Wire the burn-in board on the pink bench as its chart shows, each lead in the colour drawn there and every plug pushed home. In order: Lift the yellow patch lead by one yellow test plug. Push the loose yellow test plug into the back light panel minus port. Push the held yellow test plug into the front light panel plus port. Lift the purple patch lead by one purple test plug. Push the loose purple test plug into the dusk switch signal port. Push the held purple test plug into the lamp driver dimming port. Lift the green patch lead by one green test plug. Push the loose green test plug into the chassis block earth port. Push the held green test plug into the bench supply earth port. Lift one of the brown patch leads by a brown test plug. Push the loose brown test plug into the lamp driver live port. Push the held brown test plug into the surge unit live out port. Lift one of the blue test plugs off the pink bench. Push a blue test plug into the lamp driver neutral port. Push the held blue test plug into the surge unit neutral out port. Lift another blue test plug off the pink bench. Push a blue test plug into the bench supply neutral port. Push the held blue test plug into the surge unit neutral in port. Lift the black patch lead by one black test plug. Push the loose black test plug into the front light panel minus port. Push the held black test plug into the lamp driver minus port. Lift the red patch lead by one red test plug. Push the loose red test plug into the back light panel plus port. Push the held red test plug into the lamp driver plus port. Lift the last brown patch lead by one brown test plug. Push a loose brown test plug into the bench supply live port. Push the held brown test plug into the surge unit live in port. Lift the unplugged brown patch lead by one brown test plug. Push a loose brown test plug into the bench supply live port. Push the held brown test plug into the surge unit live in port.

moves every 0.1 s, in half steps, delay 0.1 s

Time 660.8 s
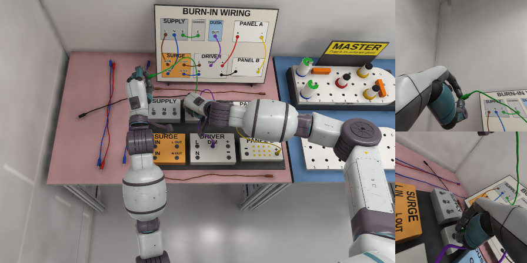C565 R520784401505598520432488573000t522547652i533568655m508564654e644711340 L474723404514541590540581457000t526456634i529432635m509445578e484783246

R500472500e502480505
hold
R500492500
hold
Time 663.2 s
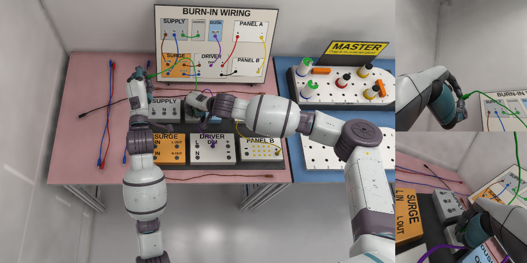C565 R520787401498600506433494574000t522549652i534567655m509561652e644711339 L474723404514541590540581457000t526456634i529432635m509445578e484783246

hold
hold
R501510503t501510497i498494498
R501508503t500505499i499498499m500504501
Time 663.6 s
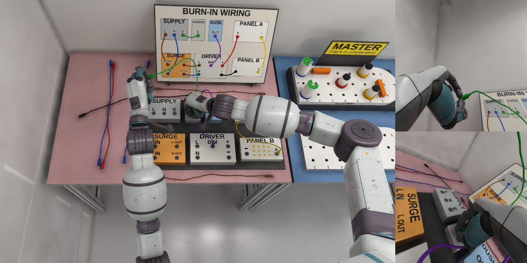C565 R520788401498600506433494574000t522549652i534566655m508560652e644711339 L474723404514541590540581457000t526456634i529432635m509445578e484783246

R499504502t499494501i501509501m500511502
R499502502t499488501i501512500m501518503
R499498504t499486501i500511500m501515502
R499494502t500488501i499507499m501513501
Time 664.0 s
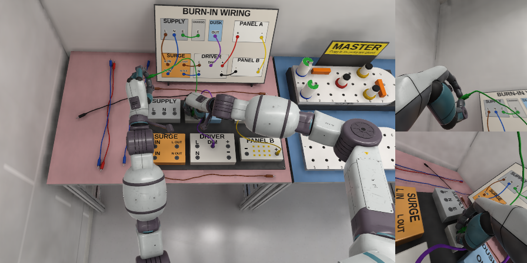C565 R520788401498600506433495574012t521542652i535576655m509573654e644711339 L474723404514541590540581457000t526456634i529432635m509445578e484783246

R500492500t500492501i499503500m500506501
R501490498t500499500m500502500
Rt500502500m500499500
R500498500m500499500
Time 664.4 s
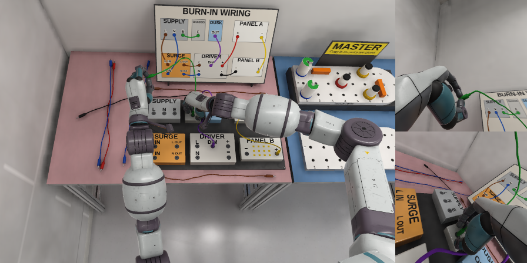C565 R520787401498600506433494574027t521534653i534581655m509581654e644710339 L474723404514541590540581457000t526456634i529432635m509445578e484783247

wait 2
R500500500
R500498500t500501500i500498500m500498500
R501490503499500502500i500499500m500499500
R502482505499498504500t500505499i500497499m500497499
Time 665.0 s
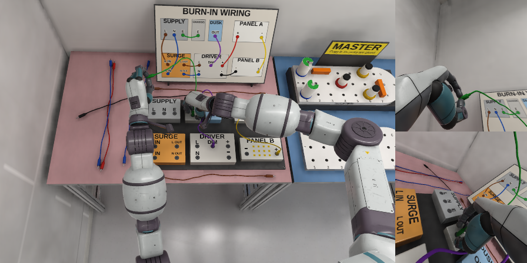C565 R520786402498600506433495574024t522536653i534580655m509580655e644710340 L474723404514541590540581457000t526456634i529432635m509445578e484783247

R504478506499498504500t500501500i500498500m500499500
R502482505499500504500t500501500i500499500
R501488503t500506498i500497499m500497499
Rt500500501i500499500m500499500
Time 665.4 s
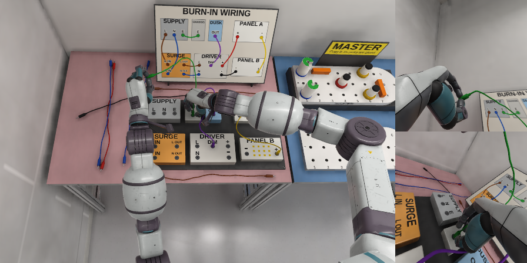C565 R521782403496600505433493574019t522538653i534578655m509578654e646709339 L474723404514541590540581457000t526456634i529432635m509445578e484783247

Rt500501500m500499500
Rt500505499i500498500m500497499
Rt500501500i500498500m500498500
Rt500502501i500496501m500496501
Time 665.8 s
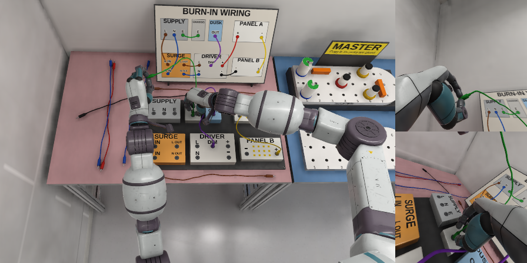C565 R520782403495600505433493574014t522542652i534576654m509576654e646708339 L474723404514541590540581457000t526456634i529432635m509445578e484783246

Ri500496500m500497501
Rt500503500i500495500m500495500
Rt500505500i500494500m500495500
Ri500495500m500495500
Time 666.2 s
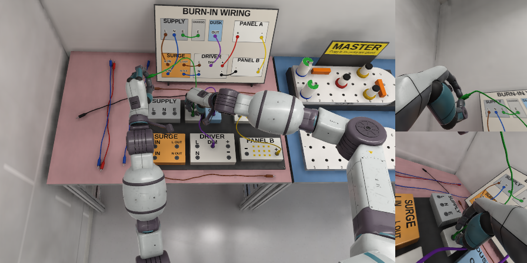C565 R521782403496600505433493574007t522544653i534571655m509571654e646708339 L474723404514541590540581457000t526456634i529432635m509445578e484783247

Rt500504500i500494500m500495500
Rt500499500i500498500m500495500
Rm500495500
Rt500505499i499495499m500499499
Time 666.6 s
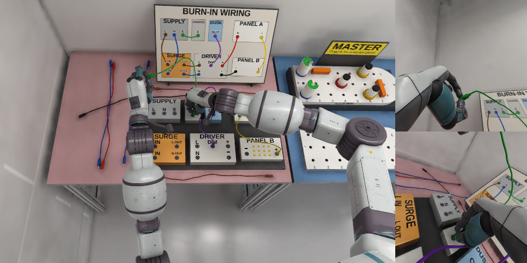C565 R521782403495600505433493574000t521547654i534567656m509565655e646708339 L474723404514541590540581457000t526456634i529432635m509445578e484783247

Rt501512496i498492497m499497497
Rt502519494i498489496m499495496
Rt502519494i497490496m499494497
hold
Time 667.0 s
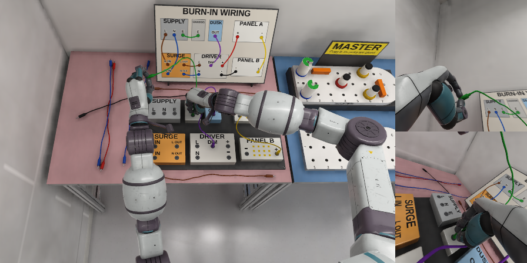C565 R521782402496600505433493574000t520549653i534564655m509562653e646709339 L474723404514541590540581457000t526456634i529432635m509445578e484783246

hold
R500502504i498492497m499494497 Lt501489495i501511493
Ri498491497
R500504504
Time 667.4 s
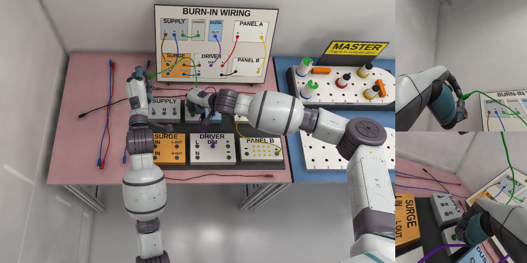C565 R520782402495600505433493574000t520551653i533563655m508562653e646709339 L474723404514541590540581457000t526456634i528431635m509445578e484783247

R501506503m500494497
R501510503
R500514504
R500518504500500500500
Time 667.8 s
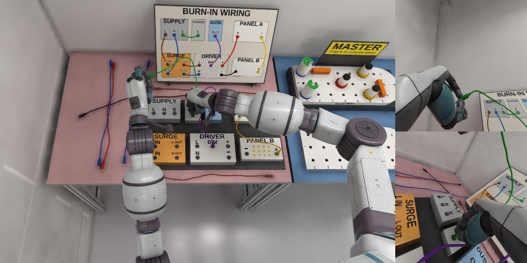C565 R520782402495600505433493574000t520551653i533561654m509562653e646709339 L474723404514541590540581457000t526456633i527431635m509445578e484783246

R501522503t503514496i499495498m500495498
R503526503t503509497i500497499m500497499
R502530505t502505499i500499500m500498500e497506501
R500532504
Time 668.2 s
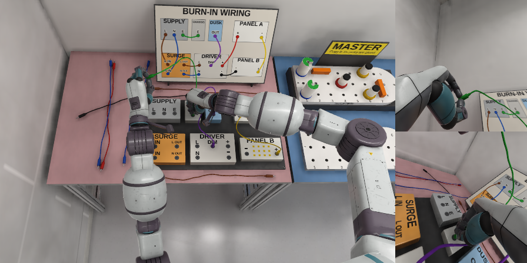C565 R520782402495600505433492574000t520551653i533559654m509563654e646709339 L474723403514541590540581457000t526456633i527431635m509445578e484783246

R500534504
hold
hold
R500524506t502501499i501508502m500503500
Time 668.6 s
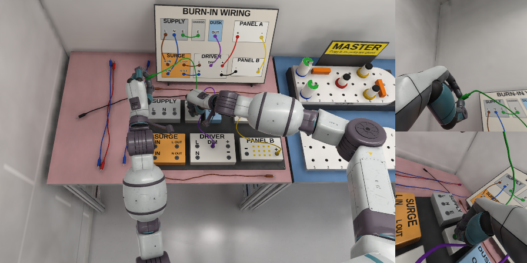C565 R520784402495600505433493574000t519551653i533558654m509561654e646709339 L474723403514541590540581457000t526456633i527431635m509445578e484783246

R500520506t502492500i502514502m500510501
R500516506t502486500i502519501m501516501
R502514507t502486500i502520501m500515501
R502508507t500491500i502520501m500515501
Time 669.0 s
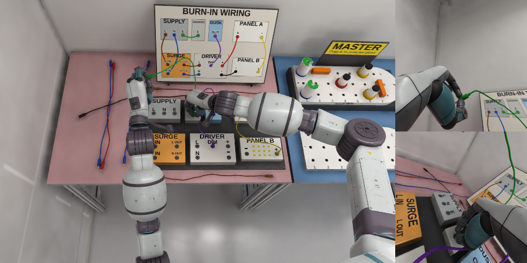C565 R520785402495600505433493574010t521541653i534570654m509573654e646709340 L474723404514541590540581457000t526456633i527431635m509445578e484783246

R501494503t500497500i499508500m500506500
R501490498i499502500
R501496496501500498500i499499500m500499500
R498498499i500498500
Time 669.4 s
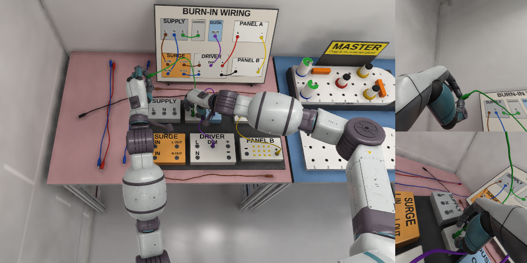C565 R521784403495600505433493574026t521535653i534582654m509581654e646709340 L474723404514541590540581457000t526456633i527431635m509445578e484783247

R499498502501500498500
R500500500501500498500
hold
hold
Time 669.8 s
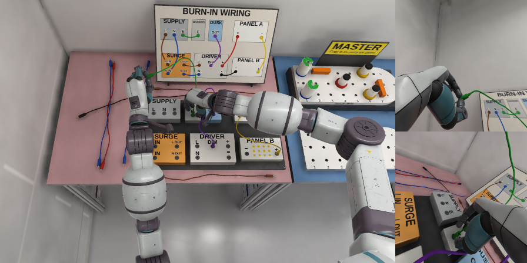C565 R520784403497600506433494574024t522536653i534580654m509581654e645709340 L474723404514541590540581457000t526456633i527431635m509445578e484783247

hold
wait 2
R500504500
R500504500
hold
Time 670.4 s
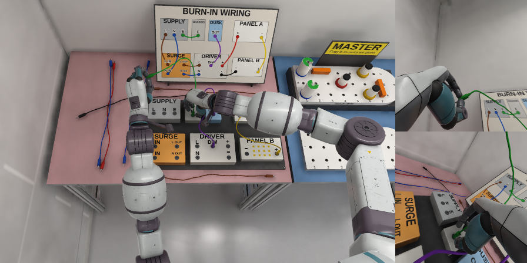C565 R520784403497600506433493574024t522536653i534580654m509581654e645709340 L474723404514541590540581457000t526456633i527431635m509445578e484783247

Lt500489495
hold
hold
hold
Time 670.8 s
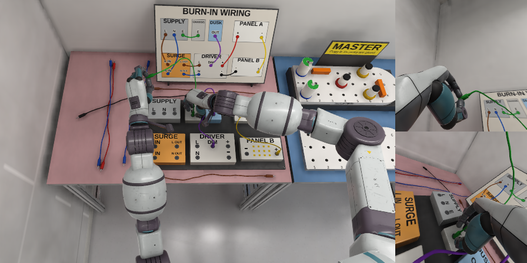C565 R520784403497600506433493574024t522536653i534580654m509581654e645709340 L474723404514541590540581457000t525456633i527431635m509445578e484783247

R494482493
R487462484498502499500
R484438468490512503500e500474506
R486428450479524505500e500472506
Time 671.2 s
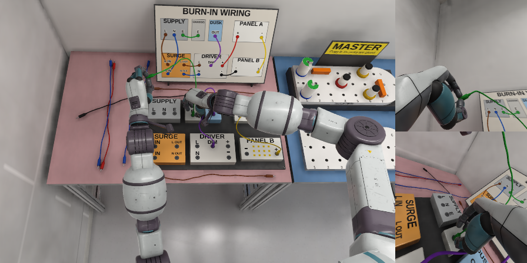C565 R519780402497600506433494574024t521536653i534580654m509581654e645708340 L474723404514541590540581457000t525456633i527431635m509445578e484783247

R492420442470536506500e502472507
R491420443466542506500e497476508
R489422455463544508500e488476508
R481416472463544508500t500498500i500502500m500502500e479474511
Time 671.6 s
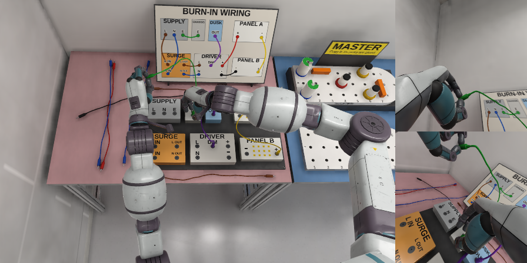C565 R517765390491599489451505587024t521536653i534580654m509581654e646703341 L474723404514541590540581457000t525456633i527431635m509445578e484783247

R471410491463544508500e465470515
R464412504463542508500e453470517
R461408513463542508500e447468517
R459404519465544508500e443466515
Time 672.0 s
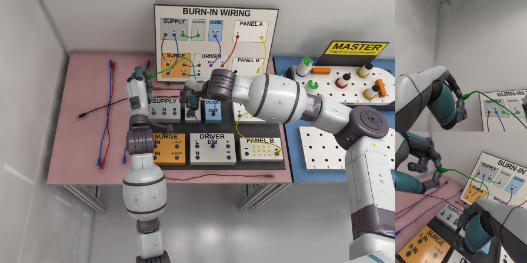C565 R511747386478593470479526594028t521534653i534582654m509582654e639697344 L474723404514541590540581457000t525456633i527431635m509445578e485783246

R461408520465544508500e443466515
R461406520465544508500e444466513
R461408520463544508500e443466511
R458408521465542508500e439464509
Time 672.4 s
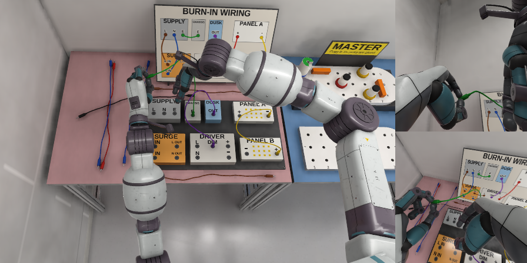C565 R502728390460581457505549587028t521534653i534582654m509583654e628691347 L474723404514541590540581457000t525456633i527431635m509445578e485783247

R453420534467540507500e433466507
R448438549472534507500e423468506
R449468562482522504500e418474502
R453488568492512504500e420480498
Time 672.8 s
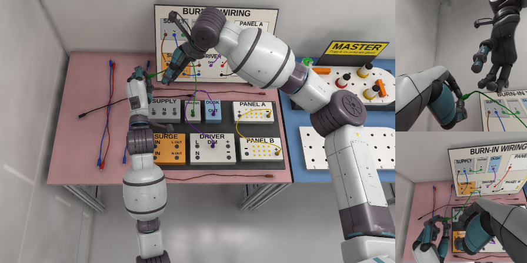C565 R492711396443568453524568569028t521534653i534582654m509583654e614684349 L474723404514541590540581457000t525456633i527431635m509445578e485783247

R465504560e434486495
R478508543e453490495
R489506524e477496498
hold
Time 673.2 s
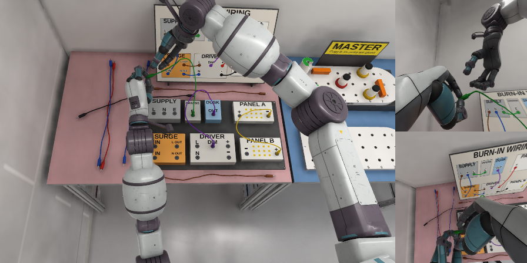C565 R484710408440565453527572564028t521534653i534582654m509583654e600680348 L474723404514541590540581457000t525456633i527431635m509445578e485783246

hold
hold
R500500500500500500500
hold
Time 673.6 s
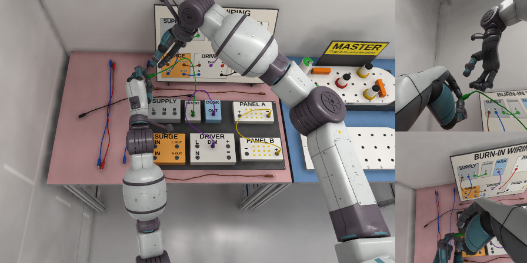C565 R484710409440565454527571565028t521534653i534582654m509583654e599680348 L474723404514541590540581457000t525456633i527431635m509445578e484783247

R497512497500502500500
R495526492501504503500
R493542485500504504500
R489546483502504505500
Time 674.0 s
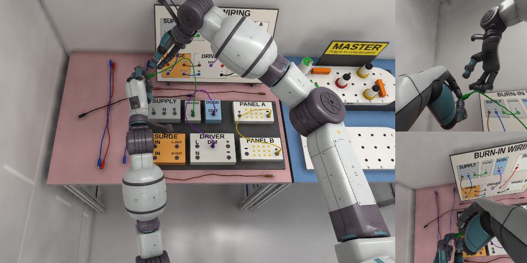C565 R483712408439565455527571565028t521534653i534582654m509583654e600682348 L474723404514541590540581457000t525456633i527431635m509445578e484783247

R487542482
R484534481501502503500
R487524484
hold
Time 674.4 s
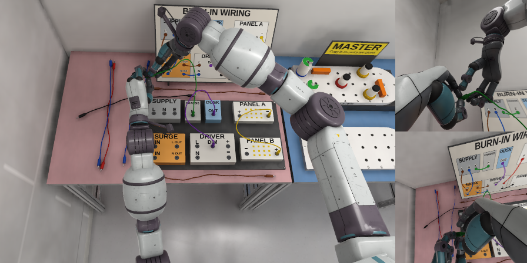C565 R481721405436564457527571565028t521534653i534582654m509583654e603688348 L474723404514541590540581457000t525456633i527431635m509445578e484783247

hold
hold
Rt500503500i500497500m500497500
Rt500505500i500495500m500496500
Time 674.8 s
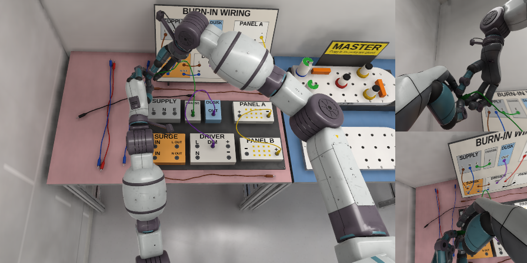C565 R480722404436564457527571565028t521534653i534582654m509583654e603689347 L474723404514541590540581457000t525456633i527431635m509445578e484783247

Rm500496500
Rt500504500i500495500m500496500
Rt500503500i500495500m500496500
Rt500503500i500495500m500496500
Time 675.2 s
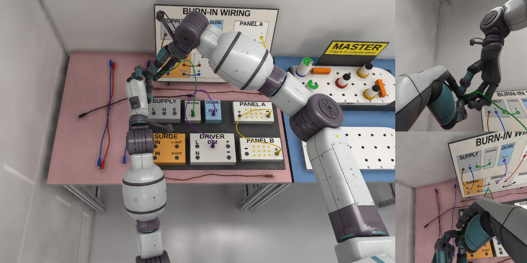C565 R480722404436564457527571565018t522539653i534577655m509578654e603689347 L474723404514541590540581457000t525456633i527431635m509445578e484783247

Rt500503500i500495500m500495500
Rt500504500i500495500m500495500
Rt500504500i500495500m500495500
Rt500504500i500499500m500495500
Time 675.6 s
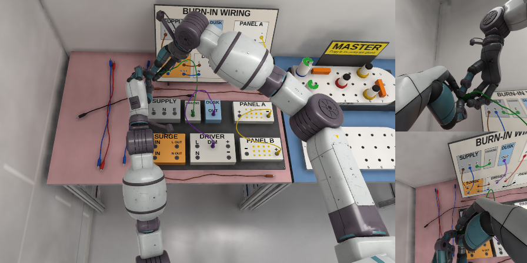C565 R480722404436564457527571565009t522542653i534570655m509572654e603689347 L474723404514541590540581457000t525456633i527431635m509445578e484783247

Rt499500500m500495500
Rm500495500
Rt500502500i499498500m500499500
Rt501506499i499496499m500499499
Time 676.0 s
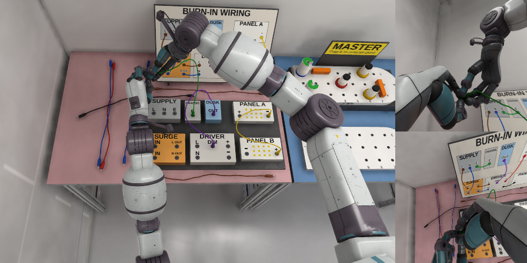C565 R480722404436564457527571565005t521543654i534570655m509566655e603689348 L474723404514541590540581457000t525456633i527431635m509445578e484783247

Rt501510498i499494498m500498498
Rm500497498
hold
hold
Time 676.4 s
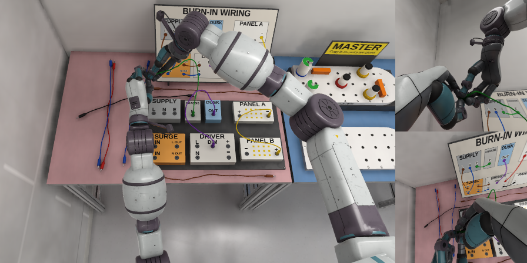C565 R480722404436564457527571565002t521545654i534569655m509566654e603689347 L474723404514541590540581457000t525456633i527431635m509445578e484783247

hold
hold
hold
R500498500
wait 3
Lt500492497i502509495
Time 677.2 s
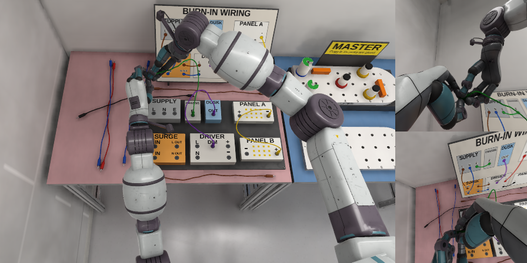C565 R480722404436564457527571565002t521545654i534569655m509566654e603689348 L474723404514541590540581457000t525456633i527431635m509445578e484783247

Lt500497499i501503498
Rt501509497i498494498 Lt500501500i500499500
Rm499496498
Lt500501500
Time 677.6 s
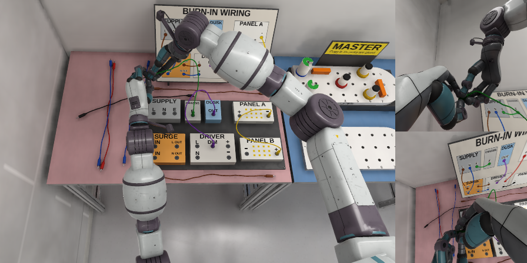C565 R480722404436564457527571565002t521546653i534569655m509566654e603689348 L474723404514541590540581457000t525457634i527430635m509445578e485783247

Rt501507498i499494498m499497499 Lt500501500i500499500
Lt500503500i499497500
Lt500507500i499491500m500501504
Lt499510501i498488500m500501507
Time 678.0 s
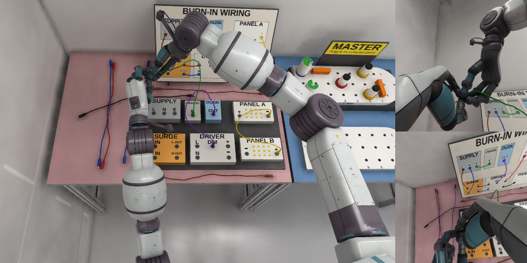C565 R480722404436564457527571565001t521546653i534569655m508565654e603689348 L474723404514541590540581457003t525460634i527428635m509445578e484783246

Lt499505500i499493500m500499509
Lt500500499i500498500m500500508
Lt500497499i500501500m500500507
Li500501500
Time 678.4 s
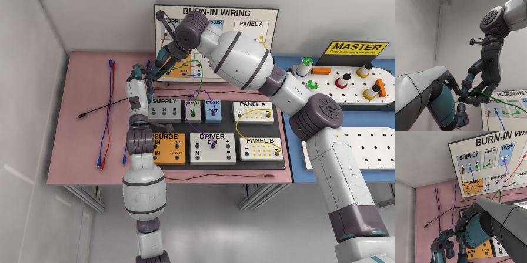C565 R480722404436564457527571565000t520546653i534569655m508564654e603689348 L474723404514541590540581457013t524465633i526419635m509445589e484783247

hold
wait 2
L498500499
L485502490
R503500499500498500500 L468506477m499500501
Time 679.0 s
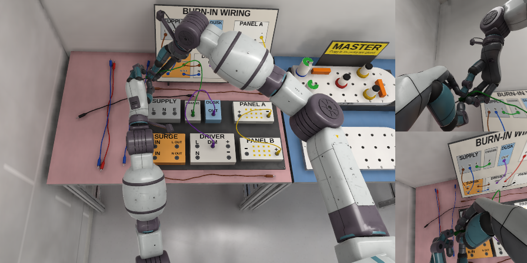C565 R480722404436564457527571565000t520546653i534569655m508564654e603689348 L474723404514541590540581457011t524464633i526419635m509445592e484783247

R513498500506492496500 L453514455494496498500
R523498500513482494500 L452522433486492497500e460510440
R524506498521470489500 L474534409472486494500e464512429
R519518494527460484500 L495540392460480494500e490518434
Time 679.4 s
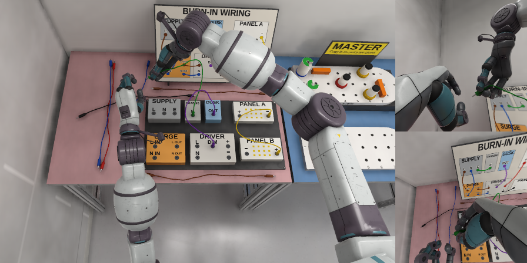C565 R483722404442568455523566571000t520546653i534569655m508564653e604689348 L465727394511546588543578453011t524463633i526419635m508445593e479785239

R512526492530456483500e504484501 L511546385454474492500e513520447
R511530493532454484500t502508498i498493498 L511548385450474490500e499512457
R509530493532454482500t502509498m500498499 L510550386450474490500e495506468
R508530490532454482500 L509554388448474491500e509506482
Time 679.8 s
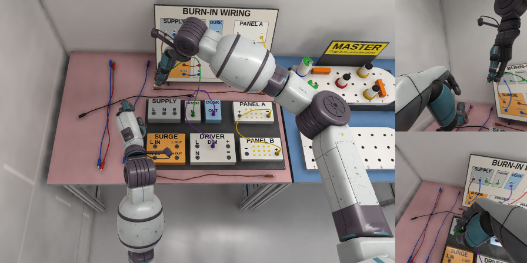C565 R487728403465583457504547588000t520547653i534569655m508564653e606686348 L466737370502571571556558441011t524464633i526419635m508445593e477788226

R507530488532454484500t502509497m500497499 L509564395448474491500e524508494
R509528488532456484500t502509497i499492497 L509570401448474491500t500503500i500498500e508502496
R510532489532456484500 L511582408446474491500e501500498
R510532489532456484500t502508498 L509586414446474491500e506502500
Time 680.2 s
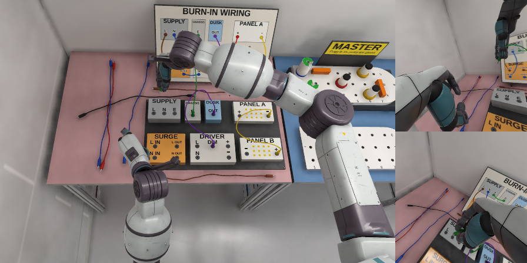C565 R490735401488595469479528594000t520547653i535569655m508563653e608685348 L467752347497590543570533437013t524465633i526418635m508445593e480790221

R509534488532454484500t502506498i498494498m500499499 L506594421448474491500e520506499
R509538486532454484500 L507598428452476493500e522508493
R513542488532454484500 L506598444460482494500e521508484
R515544488530456483500m500499500 L505594459470486495500e519508473
